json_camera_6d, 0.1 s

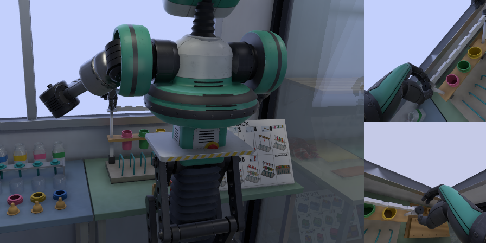R -29 -103 1649, -6 95 31, -1 -31 95, 38, tips 14 20 124, 24 73 126, 7 73 125, -9 40 66, -21 39 60. L -312 -65 1558, -5 95 31, 0 31 -95, 20, tips 19 -29 124, 23 -64 125, 7 -63 125, -10 -43 56, -22 -42 51. Base. Camera 724, 6 -95 -31
{"right": {"position": [-0.029, -0.103, 1.649], "rotation": [-0.998, -0.051, -0.030, -0.013, -0.312, 0.950], "gripper": 0.038, "thumb": [0.014, 0.020, 0.124], "index": [0.024, 0.073, 0.126], "middle": [0.007, 0.073, 0.125], "ring": [-0.009, 0.040, 0.066], "little": [-0.021, 0.039, 0.060]}, "left": {"position": [-0.312, -0.065, 1.558], "rotation": [0.998, 0.053, 0.015, -0.002, 0.306, -0.952], "gripper": 0.020, "thumb": [0.019, -0.029, 0.124], "index": [0.023, -0.064, 0.125], "middle": [0.007, -0.063, 0.125], "ring": [-0.010, -0.043, 0.056], "little": [-0.022, -0.042, 0.051]}, "base": [0.000, 0.000, 0.000]}

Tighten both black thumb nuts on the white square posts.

{"right": {"position": [-0.029, -0.103, 1.648], "rotation": [-0.998, -0.051, -0.030, -0.013, -0.312, 0.950], "gripper": 0.038, "thumb": [0.015, 0.020, 0.124], "index": [0.024, 0.073, 0.126], "middle": [0.007, 0.074, 0.125], "ring": [-0.010, 0.040, 0.066], "little": [-0.021, 0.039, 0.060]}, "left": {"position": [-0.311, -0.065, 1.557], "rotation": [0.999, 0.051, 0.019, 0.002, 0.306, -0.952], "gripper": 0.020, "thumb": [0.019, -0.028, 0.124], "index": [0.023, -0.065, 0.125], "middle": [0.007, -0.064, 0.125], "ring": [-0.010, -0.042, 0.056], "little": [-0.022, -0.042, 0.050]}, "base": [0.000, 0.000, 0.000]}
